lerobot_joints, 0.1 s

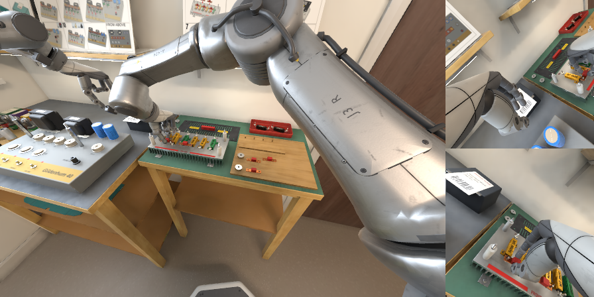R joints 123 10 -107 65 -84 71 -84, 628 178 69, 0 0 -100, 95 -31 0, 3, tips 16 36 134, 17 62 135, 7 49 68, -11 47 60. L joints 105 80 -93 87 120 -57 -13, 705 382 189, 0 0 -100, -79 62 0, 21, tips 15 -32 134, 26 -69 136, 7 -70 135, -11 -44 71. Torso joints 564. Base. Head -5 41. Camera 140 -4 421, 75 -6 -65, -8 -100 0
{"right_j1.pos": 123.0, "right_j2.pos": 9.9, "right_j3.pos": -106.9, "right_j4.pos": 64.7, "right_j5.pos": -83.8, "right_j6.pos": 71.0, "right_j7.pos": -84.1, "right_grip.pos": 3, "right_thumb_x.pos": 16.1, "right_thumb_y.pos": 35.6, "right_thumb_z.pos": 134.1, "right_index_x.pos": 17.2, "right_index_y.pos": 61.7, "right_index_z.pos": 135.4, "right_middle_x.pos": 7.2, "right_middle_y.pos": 48.7, "right_middle_z.pos": 67.6, "right_ring_x.pos": -11.1, "right_ring_y.pos": 47.0, "right_ring_z.pos": 60.0, "left_j1.pos": 105.4, "left_j2.pos": 79.7, "left_j3.pos": -93.0, "left_j4.pos": 87.3, "left_j5.pos": 119.9, "left_j6.pos": -56.9, "left_j7.pos": -13.0, "left_grip.pos": 21, "left_thumb_x.pos": 15.5, "left_thumb_y.pos": -32.0, "left_thumb_z.pos": 134.3, "left_index_x.pos": 25.6, "left_index_y.pos": -69.2, "left_index_z.pos": 135.7, "left_middle_x.pos": 7.0, "left_middle_y.pos": -69.9, "left_middle_z.pos": 135.2, "left_ring_x.pos": -10.8, "left_ring_y.pos": -43.7, "left_ring_z.pos": 71.1, "t1.pos": 563.8, "forward.pos": 0.0, "left.pos": 0.0, "turn_left.pos": 0.0, "pan.pos": -4.7, "tilt.pos": 40.6}

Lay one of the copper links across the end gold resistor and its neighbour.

{"right_j1.pos": 123.0, "right_j2.pos": 9.9, "right_j3.pos": -106.9, "right_j4.pos": 64.7, "right_j5.pos": -83.8, "right_j6.pos": 71.0, "right_j7.pos": -84.1, "right_grip.pos": 4, "right_thumb_x.pos": 16.3, "right_thumb_y.pos": 36.1, "right_thumb_z.pos": 133.9, "right_index_x.pos": 17.2, "right_index_y.pos": 62.8, "right_index_z.pos": 135.5, "right_middle_x.pos": 7.2, "right_middle_y.pos": 48.1, "right_middle_z.pos": 67.9, "right_ring_x.pos": -11.1, "right_ring_y.pos": 46.4, "right_ring_z.pos": 60.4, "left_j1.pos": 105.4, "left_j2.pos": 79.7, "left_j3.pos": -93.0, "left_j4.pos": 87.3, "left_j5.pos": 119.9, "left_j6.pos": -56.9, "left_j7.pos": -13.0, "left_grip.pos": 21, "left_thumb_x.pos": 15.6, "left_thumb_y.pos": -31.8, "left_thumb_z.pos": 134.3, "left_index_x.pos": 25.6, "left_index_y.pos": -68.4, "left_index_z.pos": 135.7, "left_middle_x.pos": 6.3, "left_middle_y.pos": -70.0, "left_middle_z.pos": 135.3, "left_ring_x.pos": -10.8, "left_ring_y.pos": -43.6, "left_ring_z.pos": 70.6, "t1.pos": 563.8, "forward.pos": 0.0, "left.pos": 0.1, "turn_left.pos": 0.0, "pan.pos": -4.7, "tilt.pos": 40.6}
